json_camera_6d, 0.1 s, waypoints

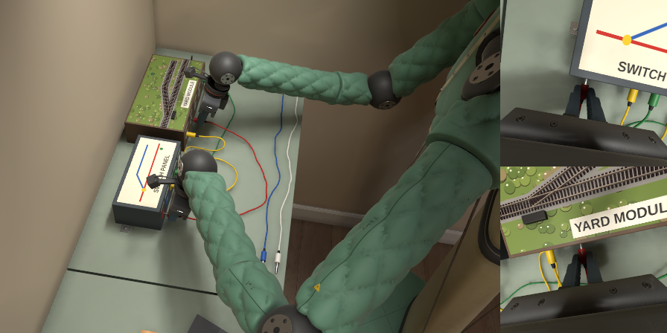R -144 -141 1563, -38 59 72, 13 -73 67, 13. L -193 119 1345, -36 55 75, 14 -77 63, 13. Camera 1174, 8 -63 -77
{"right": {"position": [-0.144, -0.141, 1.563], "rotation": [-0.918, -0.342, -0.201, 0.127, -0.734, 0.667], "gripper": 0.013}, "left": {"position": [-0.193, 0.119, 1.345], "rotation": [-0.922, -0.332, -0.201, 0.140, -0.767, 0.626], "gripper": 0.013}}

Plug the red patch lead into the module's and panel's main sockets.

{"right": {"position": [-0.160, -0.144, 1.563], "rotation": [-0.914, -0.349, -0.207, 0.129, -0.734, 0.667], "gripper": 0.000}, "left": {"position": [-0.212, 0.116, 1.345], "rotation": [-0.916, -0.338, -0.217, 0.135, -0.767, 0.627], "gripper": 0.000}}
